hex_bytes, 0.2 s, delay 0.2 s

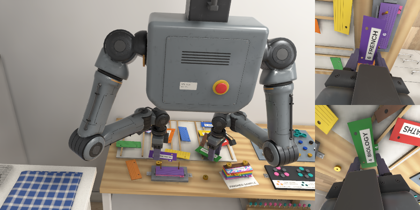R 321 889 1049, 1 100 -1, 66 0 75, 49. L 37 843 993, -1 100 3, -10 3 -99, 49. Base. Camera 1692, 2 51 86, 100 -5 0

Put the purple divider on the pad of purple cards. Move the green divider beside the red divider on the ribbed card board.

7FD80081280080080087B8618907FE7EC8087B38A3800800800
